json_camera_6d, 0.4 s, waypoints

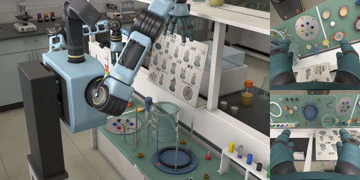R 175 -225 1367, 0 91 40, -51 -35 79, 112, tips 19 -66 131, 19 66 131, -19 66 131, -19 -66 131. L -94 -131 1769, 1 93 38, -16 -37 91, 112, tips 19 66 131, 19 -66 131, -19 -66 131, -19 66 131. Base. Camera 925, 0 -91 -41
{"right": {"position": [0.175, -0.225, 1.367], "rotation": [-0.860, 0.208, -0.466, -0.510, -0.346, 0.787], "gripper": 0.112, "thumb": [0.019, -0.066, 0.131], "index": [0.019, 0.066, 0.131], "middle": [-0.019, 0.066, 0.131], "ring": [-0.019, -0.066, 0.131]}, "left": {"position": [-0.094, -0.131, 1.769], "rotation": [-0.988, 0.072, -0.140, -0.157, -0.373, 0.915], "gripper": 0.112, "thumb": [0.019, 0.066, 0.131], "index": [0.019, -0.066, 0.131], "middle": [-0.019, -0.066, 0.131], "ring": [-0.019, 0.066, 0.131]}, "base": [0.000, 0.000, 0.000]}

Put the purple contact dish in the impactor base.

{"right": {"position": [0.175, -0.225, 1.368], "rotation": [-0.860, 0.208, -0.466, -0.510, -0.347, 0.787], "gripper": 0.112, "thumb": [0.019, -0.066, 0.131], "index": [0.019, 0.066, 0.131], "middle": [-0.019, 0.066, 0.131], "ring": [-0.019, -0.066, 0.131]}, "left": {"position": [-0.093, -0.132, 1.770], "rotation": [-0.982, 0.082, -0.171, -0.190, -0.398, 0.897], "gripper": 0.112, "thumb": [0.019, 0.066, 0.131], "index": [0.019, -0.066, 0.131], "middle": [-0.019, -0.066, 0.131], "ring": [-0.019, 0.066, 0.131]}, "base": [0.000, 0.000, 0.000]}
